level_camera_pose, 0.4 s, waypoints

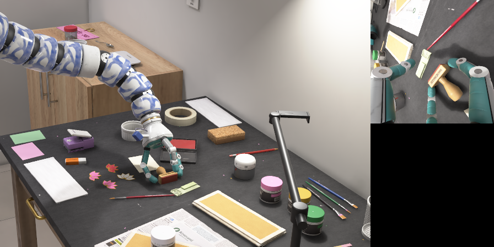R -15 878 1549, 36 71 -61, -36 70 61, 76, tips 0 -47 146, 41 21 147, -41 21 147. Camera 910, 1 42 91, 100 -4 0
R496719637536571439464570561076t500500500i500500500m500500500

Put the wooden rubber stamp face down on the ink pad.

R495719639536571439464570561082i501502500m499502500
